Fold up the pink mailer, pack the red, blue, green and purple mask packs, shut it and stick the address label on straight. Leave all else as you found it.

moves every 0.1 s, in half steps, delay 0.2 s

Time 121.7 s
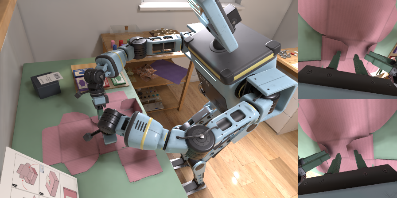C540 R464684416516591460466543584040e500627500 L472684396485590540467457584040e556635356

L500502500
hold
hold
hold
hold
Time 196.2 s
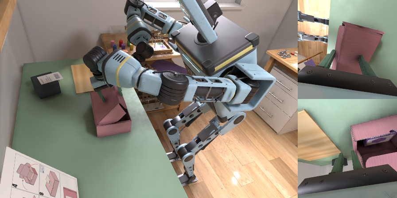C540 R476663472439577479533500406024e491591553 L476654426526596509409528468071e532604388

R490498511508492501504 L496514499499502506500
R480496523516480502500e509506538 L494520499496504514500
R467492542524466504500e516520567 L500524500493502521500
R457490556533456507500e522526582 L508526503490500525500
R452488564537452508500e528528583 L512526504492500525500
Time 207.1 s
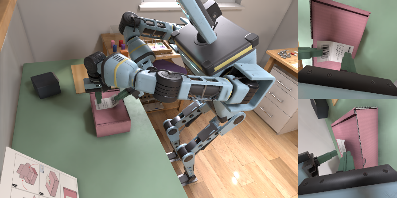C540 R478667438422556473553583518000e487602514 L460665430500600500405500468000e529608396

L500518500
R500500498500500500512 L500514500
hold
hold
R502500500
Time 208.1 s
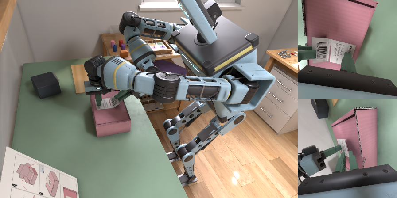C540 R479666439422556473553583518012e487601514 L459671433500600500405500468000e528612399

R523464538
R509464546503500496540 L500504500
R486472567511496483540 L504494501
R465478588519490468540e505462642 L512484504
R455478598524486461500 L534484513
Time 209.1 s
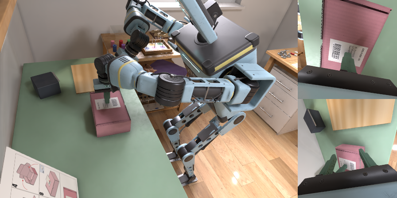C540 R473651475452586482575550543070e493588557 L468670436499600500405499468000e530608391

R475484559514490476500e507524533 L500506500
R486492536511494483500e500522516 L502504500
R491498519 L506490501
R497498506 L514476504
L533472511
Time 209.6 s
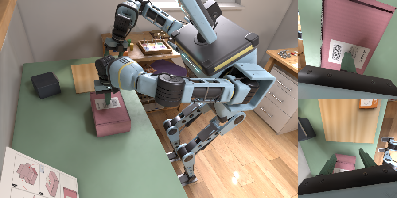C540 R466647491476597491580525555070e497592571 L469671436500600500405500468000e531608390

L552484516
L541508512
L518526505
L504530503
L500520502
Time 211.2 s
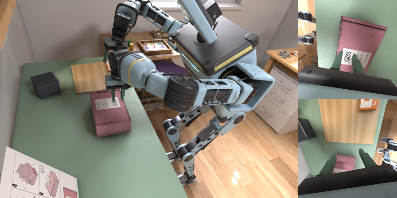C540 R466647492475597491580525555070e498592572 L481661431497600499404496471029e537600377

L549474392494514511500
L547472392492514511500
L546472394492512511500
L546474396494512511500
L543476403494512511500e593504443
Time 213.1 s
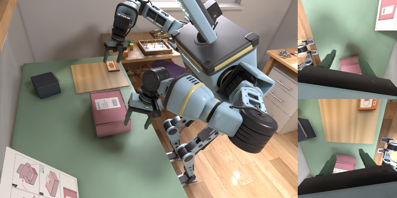C540 R466647491475597492580525555070e498592571 L504647380476597491403475495069e579596340

done
